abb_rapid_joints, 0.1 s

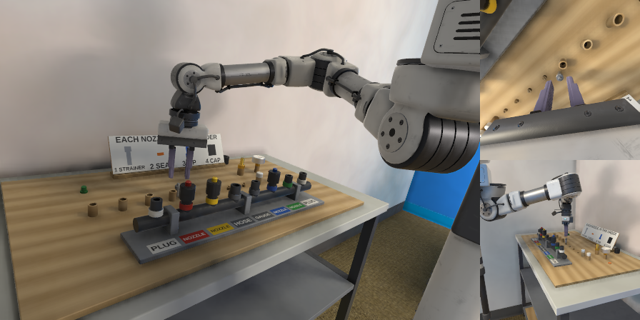R joints 30 106 -97 111 -78 78 103, 661 195 73, 0 0 -100, 40 92 0, 27. Torso joints 587. Base. Camera 76 496 312, 74 -61 -28, -60 -79 14
MoveAbsJ [30.4,105.7,-96.6,111.3,-77.8,78.3,102.5], vmax, fine, tool0;
g_MoveTo 26.8;
Set_torso [587.4];
Set_base [0.0,0.0,0.0];

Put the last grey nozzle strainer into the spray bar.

MoveAbsJ [30.4,105.4,-97.0,111.4,-78.2,77.9,102.6], vmax, fine, tool0;
Set_base [-0.1,-0.1,0.0];
